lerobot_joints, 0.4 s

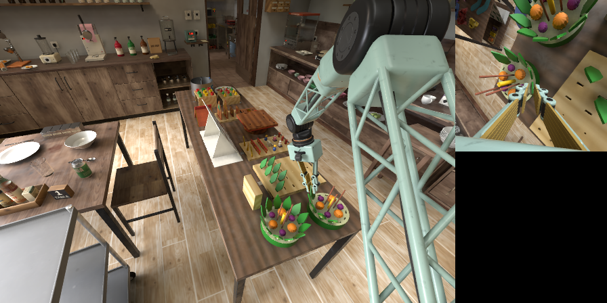R joints -29 53 90 -24 57 -123, 754 274 78, -8 -44 -89, 16 88 -45, 17. Torso joints 153. Base. Camera 48 260 788, 62 45 -64, 59 -80 0
{"j1.pos": -29.4, "j2.pos": 53.1, "j3.pos": 90.4, "j4.pos": -24.3, "j5.pos": 56.7, "j6.pos": -123.3, "grip.pos": 10, "t1.pos": 153.1, "forward.pos": 0.0, "left.pos": 0.0, "turn_left.pos": 0.0}

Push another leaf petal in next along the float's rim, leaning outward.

{"j1.pos": -29.7, "j2.pos": 51.5, "j3.pos": 88.3, "j4.pos": -21.7, "j5.pos": 59.8, "j6.pos": -123.1, "grip.pos": 10, "t1.pos": 153.1, "forward.pos": -0.1, "left.pos": 0.1, "turn_left.pos": 0.0}
